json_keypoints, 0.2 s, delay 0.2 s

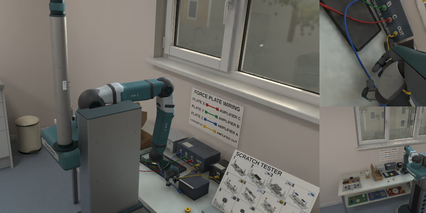R -29 -428 8, -26 -1 -96, 14 -99 -3, 11, tips 17 28 106, 18 66 108, 7 43 74. Base. Camera -1092 573 1012, 72 -59 -36, -62 -79 6
{"arm": {"points": [2.6, -426.8, 123.3, -31.2, -412.4, 8.0, -26.8, -443.2, 7.1], "thumb": [17.1, 28.3, 106.4], "index": [17.6, 65.6, 107.9], "middle": [6.6, 43.2, 74.4]}, "base": [0.0, 0.0, 0.000]}

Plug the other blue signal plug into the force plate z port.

{"arm": {"points": [2.2, -426.9, 112.3, -31.6, -412.5, -3.0, -27.1, -443.5, -3.9], "thumb": [17.1, 28.2, 106.4], "index": [17.5, 65.8, 107.3], "middle": [6.6, 43.2, 73.7]}}
